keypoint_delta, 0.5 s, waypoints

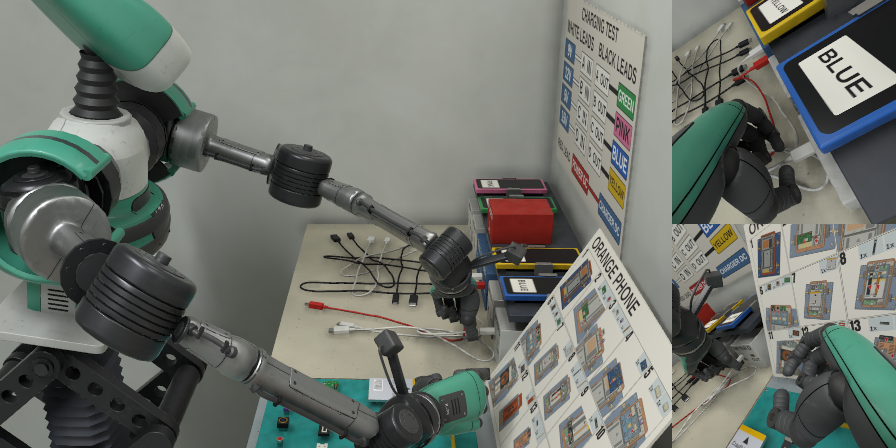R 141 622 1002, -4 36 93, 99 -11 9, 6, tips 17 31 106, 18 62 108, 6 43 74, -10 40 66, -21 39 60. L 214 681 1227, 19 98 -3, -9 -2 -100, 7, tips 18 -31 106, 18 -63 108, 6 -43 72, -10 -40 65, -21 -39 59. Base. Camera 714, -1 36 93, 100 2 0

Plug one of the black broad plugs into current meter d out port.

R500500500495500500504499500i500500500m500500501r500499500l500500500 L479475501499501504499501495t500500500i500501500m500500502r500500501l501500500 B500500500
